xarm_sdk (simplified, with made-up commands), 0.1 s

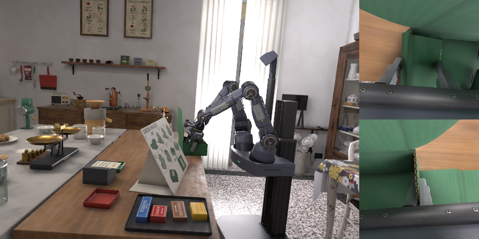R 535 -109 21, 60 0 -80, 0 -100 0, 2. L 520 90 52, 19 -27 -94, -4 -96 27, 64. Base. Camera 866 1660 463, -16 -98 -15, -99 15 6
right.set_servo_cartesian([535.4, -109.0, 21.3, -179.7, -36.9, -0.3])
right.set_gripper_position(17)
left.set_servo_cartesian([520.2, 90.3, 52.4, 163.9, -11.3, 1.1])
left.set_gripper_position(495)
base.move(0.0, 0.0, 0.0)

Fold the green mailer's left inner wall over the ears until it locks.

right.set_servo_cartesian([537.6, -109.1, 18.8, -179.7, -37.4, -0.3])
right.set_gripper_position(0)
left.set_servo_cartesian([521.6, 87.9, 35.7, 176.6, -12.1, -1.5])
left.set_gripper_position(494)
base.move(0.1, 0.2, 0.0)
